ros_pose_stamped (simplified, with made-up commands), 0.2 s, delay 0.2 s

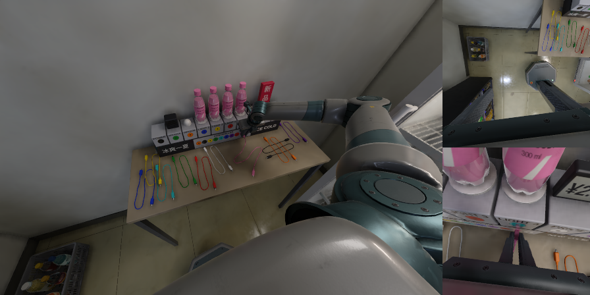R 629 -440 59, 40 -6 -91, -15 -99 0, 12. L 406 476 506, -11 -3 -99, 3 -100 3, 128. Base. Head -27 50. Camera 123 -35 684, 58 -29 -76, -45 -89 0
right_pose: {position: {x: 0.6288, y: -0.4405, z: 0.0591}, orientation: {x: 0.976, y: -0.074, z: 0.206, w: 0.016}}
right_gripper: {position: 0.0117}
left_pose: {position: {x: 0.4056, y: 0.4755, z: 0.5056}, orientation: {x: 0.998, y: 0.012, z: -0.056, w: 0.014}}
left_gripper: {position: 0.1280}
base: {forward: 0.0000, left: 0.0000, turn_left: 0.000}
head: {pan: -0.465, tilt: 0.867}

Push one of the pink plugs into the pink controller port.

right_pose: {position: {x: 0.6290, y: -0.4401, z: 0.0601}, orientation: {x: 0.975, y: -0.075, z: 0.207, w: 0.012}}
right_gripper: {position: 0.0225}
left_pose: {position: {x: 0.4057, y: 0.4757, z: 0.5054}, orientation: {x: 0.998, y: 0.012, z: -0.056, w: 0.014}}
base: {forward: -0.0004, left: 0.0001, turn_left: -0.001}
